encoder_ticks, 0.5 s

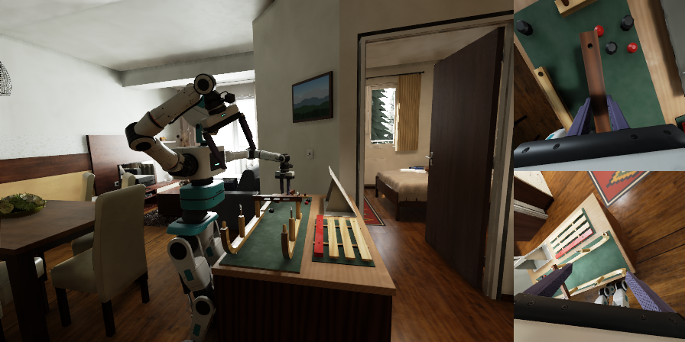R joints -6 115 33 79 -49 101 -129, 408 -435 445, 26 32 -91, -60 -69 -42, 128. L joints 92 64 -98 94 -90 84 -78, 472 386 99, 0 0 -100, 96 -30 0, 34. Torso joints 384. Base. Camera 666 -1231 504, -23 96 -14, 97 23 -5
1984,3361,2425,2946,1490,3198,578,128,3095,2782,933,3113,1027,3002,1159,34,384,0,0,2048

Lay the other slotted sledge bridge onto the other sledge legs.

1983,3361,2425,2946,1490,3198,577,128,3160,2649,994,3149,1083,3109,1174,24,384,0,0,2048
